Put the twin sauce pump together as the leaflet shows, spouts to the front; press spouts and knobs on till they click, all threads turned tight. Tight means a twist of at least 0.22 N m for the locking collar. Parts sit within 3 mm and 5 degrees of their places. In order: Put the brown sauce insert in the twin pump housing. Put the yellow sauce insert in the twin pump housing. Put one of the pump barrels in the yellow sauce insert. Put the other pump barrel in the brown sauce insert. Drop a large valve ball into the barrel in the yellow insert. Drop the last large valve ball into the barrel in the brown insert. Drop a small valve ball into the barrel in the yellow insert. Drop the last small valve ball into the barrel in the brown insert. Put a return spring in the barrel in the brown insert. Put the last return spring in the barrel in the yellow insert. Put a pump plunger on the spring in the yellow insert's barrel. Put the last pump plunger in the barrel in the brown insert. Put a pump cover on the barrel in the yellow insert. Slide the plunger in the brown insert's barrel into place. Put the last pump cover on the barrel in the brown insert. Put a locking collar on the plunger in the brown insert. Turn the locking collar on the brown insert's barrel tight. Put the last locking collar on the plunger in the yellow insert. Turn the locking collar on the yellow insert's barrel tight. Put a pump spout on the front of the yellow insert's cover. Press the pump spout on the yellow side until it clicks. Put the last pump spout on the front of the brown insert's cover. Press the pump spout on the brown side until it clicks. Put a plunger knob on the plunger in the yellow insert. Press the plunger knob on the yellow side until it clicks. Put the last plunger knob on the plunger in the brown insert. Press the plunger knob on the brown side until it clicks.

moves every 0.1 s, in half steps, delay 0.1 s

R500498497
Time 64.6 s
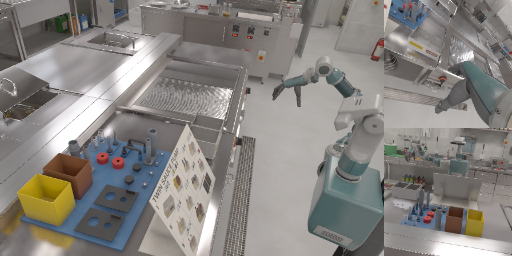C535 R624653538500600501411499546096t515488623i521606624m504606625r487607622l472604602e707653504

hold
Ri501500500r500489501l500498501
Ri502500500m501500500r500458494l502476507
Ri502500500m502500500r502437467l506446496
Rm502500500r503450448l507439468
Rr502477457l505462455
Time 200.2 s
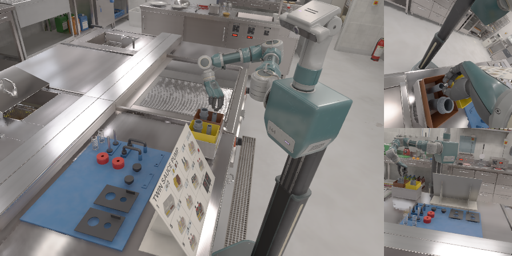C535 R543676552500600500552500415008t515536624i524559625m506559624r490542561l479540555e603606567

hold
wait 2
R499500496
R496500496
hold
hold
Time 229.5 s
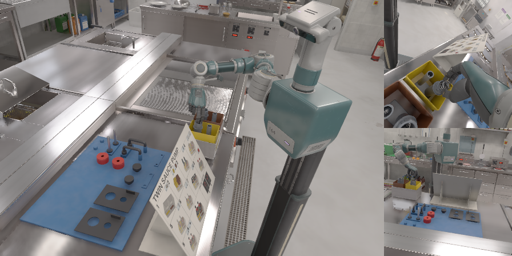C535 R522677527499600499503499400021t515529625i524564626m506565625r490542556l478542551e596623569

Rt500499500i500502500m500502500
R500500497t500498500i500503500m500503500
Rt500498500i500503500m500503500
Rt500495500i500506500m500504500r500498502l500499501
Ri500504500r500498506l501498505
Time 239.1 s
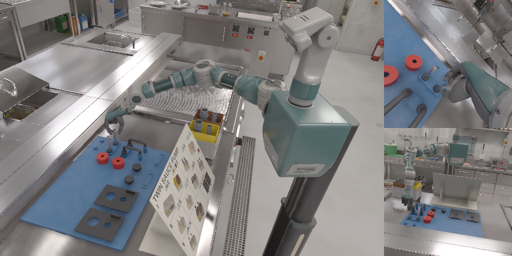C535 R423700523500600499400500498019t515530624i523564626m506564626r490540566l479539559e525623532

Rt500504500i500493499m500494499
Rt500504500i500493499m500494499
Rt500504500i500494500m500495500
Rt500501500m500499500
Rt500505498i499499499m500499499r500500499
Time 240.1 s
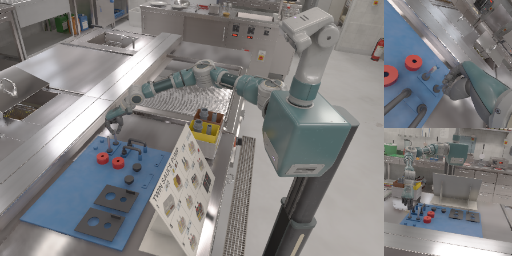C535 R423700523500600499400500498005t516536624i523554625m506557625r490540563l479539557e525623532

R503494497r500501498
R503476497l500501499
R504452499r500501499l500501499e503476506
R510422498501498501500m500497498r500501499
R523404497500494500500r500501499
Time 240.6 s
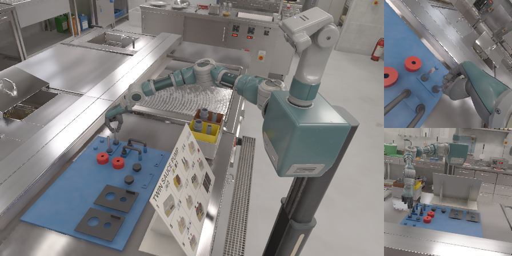C535 R423694523500600499400500498005t516536624i524554625m507557626r490541560l479540554e526619534

R540396499500488500500t499506498r500501499l500500499
R555400501500484500500i499498499r500501498
R572410500501480499500m499496498
R586420500500476497500t500505498l500501499
R595432500500472497500
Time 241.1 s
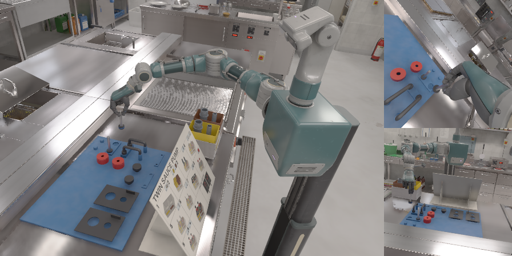C535 R433672523499600500401499487004t515536624i523554625m507557625r490542558l478541553e538613542

R602442501499468499500
R605452501499466499500
R609458502500466497500
R610466501500466497500
R613470501500466497500
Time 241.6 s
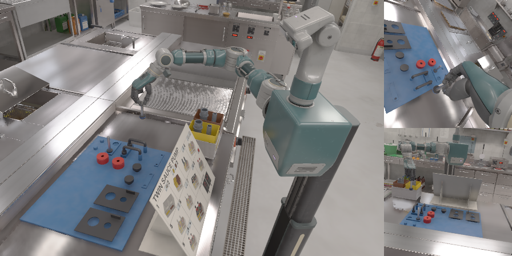C535 R459658524500600500408500461004t515536624i523554625m506556625r490543558l478542552e560612551

R616476501499466499500
R617480502499466499500
R617488502500464497500
R615492502500464497500e582528493
R615496502500464497500
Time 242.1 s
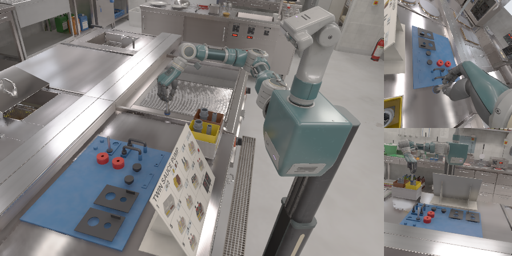C535 R488653525500600501423501436004t515536624i523554625m506556625r490543558l478542552e584614553

R615500502499464499500
R615508502500466497500
R605514501500468497500
R581520500500476497500e553518482
R554524499499484499500
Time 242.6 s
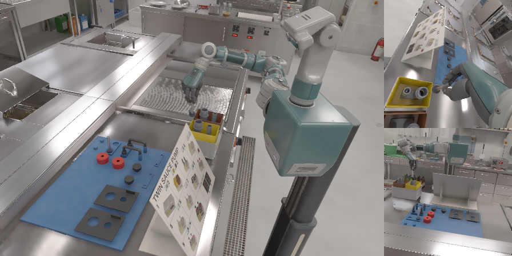C535 R516654526500600502446502416004t515536624i523554625m506556625r490543558l478542552e605620549

R525520500499492499500
R510510498
R501502499
hold
hold
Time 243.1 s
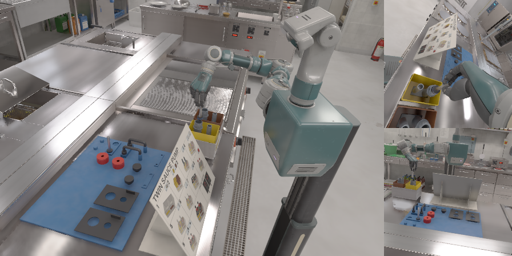C535 R523658526501600501452501412004t515536624i523554625m506556625r490543558l478542552e610622547

hold
hold
R499500499500498500500
R497500497
hold
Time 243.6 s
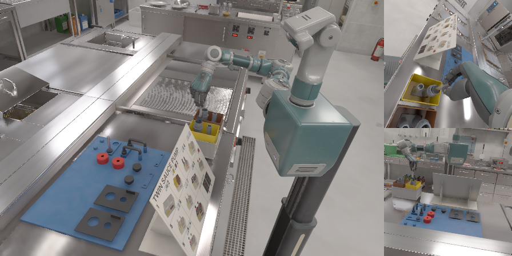C535 R523658527501600501452501412004t515536624i523554625m506556625r490543558l478542552e610622547

hold
hold
R500498497497500503500
R499500499494500506500
R499502499
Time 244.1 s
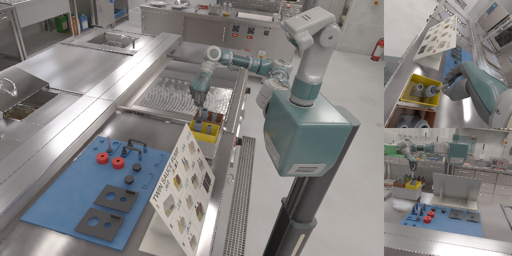C535 R522658526500600500453500412004t515536624i523554625m506556625r490543558l478542552e610622547

R501504499
R500504497
hold
R500500497
hold
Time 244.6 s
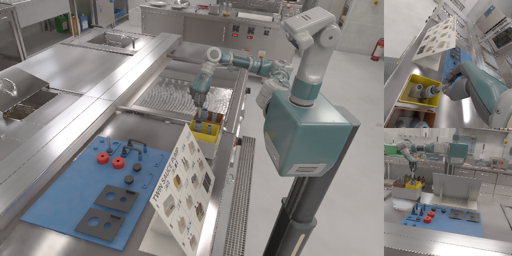C535 R522659527498600498453498412004t515536624i523554625m506556625r490543558l478542552e610622547

hold
R503502497
R503506497499500501500
R501510496
R500512497
R500514497t499505499
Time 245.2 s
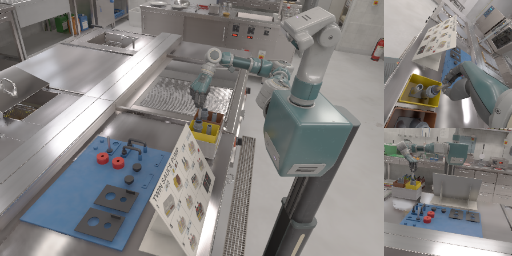C535 R522660526498600498453497412004t515536624i523554625m506556625r490543558l478542552e611623547

R501514499
R500516497
R500520497
R500528497
R501536499
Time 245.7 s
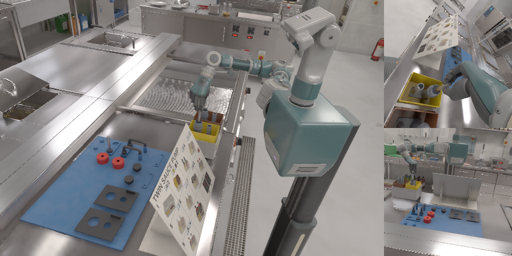C535 R522665526498600498453497412004t514536624i523554625m506556625r490543558l478542552e612622547

R501536499
R501532499e501506499
R500522497e501510499
R500516497
R500508497
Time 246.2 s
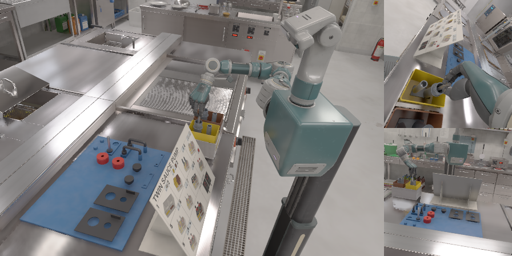C535 R522672527498600498453497412004t514536624i523554625m506556625r490543558l478542552e612623546

R500504497
hold
hold
hold
Rt500503499i500499500m500498499
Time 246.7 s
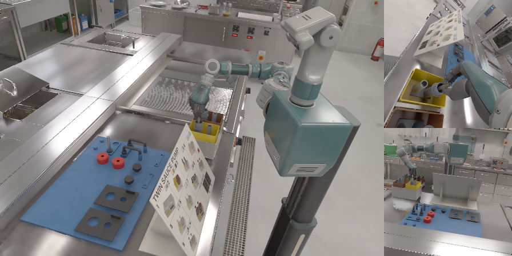C535 R522673526498600498453497412004t514536624i523554624m506556624r490543558l478542552e612624546

Rt500499500i500499500m500499500
Ri500501500m500501500
R500502497t500498500i500502500m500502500
Rt500498500i500503500m500503500
Rt500497500i500504500m500503500
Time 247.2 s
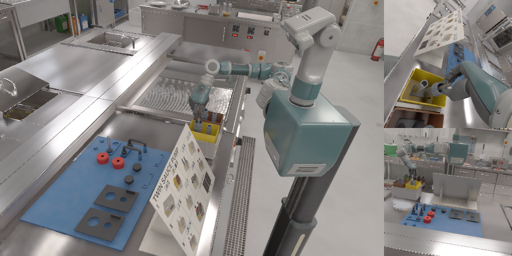C535 R522673526498600498453497412008t514534624i523555625m506558625r490543558l478542552e612624546

Rt500496500i500507500m500505500r500499503l500500502
Ri500507500r500498504l500500503
Rt501498500i500505501m500503501r500500504l501498505
Rr500501503l500499503
Rr500500502
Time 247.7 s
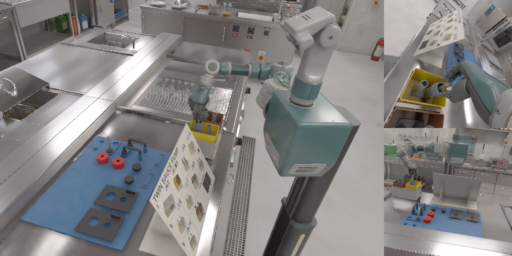C535 R522673526498600498453497412018t514530624i523563625m506563625r490541562l478541556e612624546

Ri500501500r500500502l500500502
hold
Rr500500502
Rr500499501l501499501
R501488499
R501466499r500499501
R496438496500502500500
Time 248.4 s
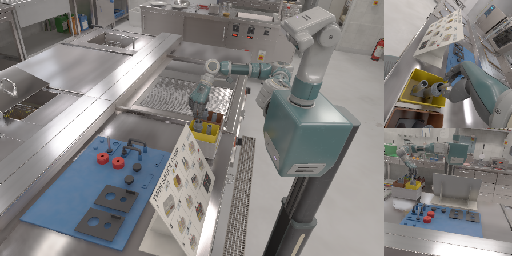C535 R522672527498600498453497412020t515530624i523565625m506564626r490541565l479539559e612623546

R484412493500506500500
R463402489500514500500
R439406485500522500500e445490519
R419420483501528499500
R405436480501532499500
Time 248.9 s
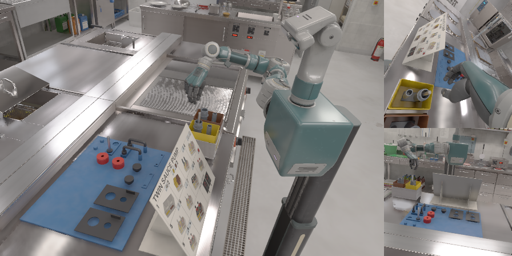C535 R514650525497600498443497418020t515530624i523565625m506564626r490540566l479539560e606621549

R395452479500538500500
R391464478500540500500
R391476478501540501500
R389486476501542501500
R389494476501542501500
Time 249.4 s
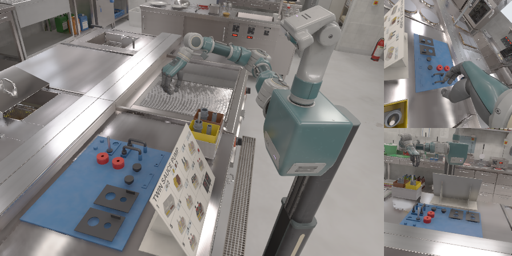C535 R487640520498600499419498441020t515530624i523565625m506564626r490540566l479539560e584614553

R388504478500542500500
R389514479500542500500
R392522479503542500500
R395530479503540500500
R395540479501540501500e410494469
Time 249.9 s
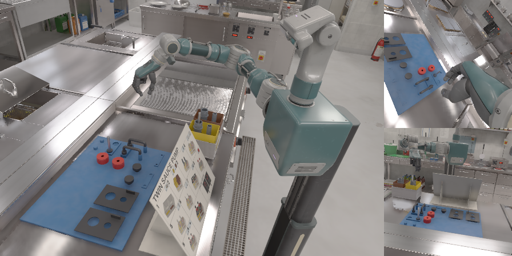C535 R455643515500600499403499477020t515530624i523565625m506564626r490540566l479539560e554610549

R399550480501538501500e412496465
R405558483503536500500e416500460
R413570483503534500500e417510456
R421580484501532501500e424516455
R432592487501528501500e433522454
